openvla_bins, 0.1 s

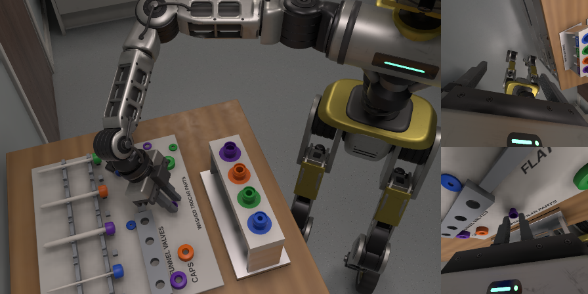R -106 124 1015, 49 61 62, 20 -77 61, 19. L 416 -3 672, 0 62 79, -93 -29 23, 110. Base. Camera 910, 0 -62 -79

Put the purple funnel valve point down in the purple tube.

128 128 128 128 128 128 41 128 128 128 128 128 128 255 128 128 128
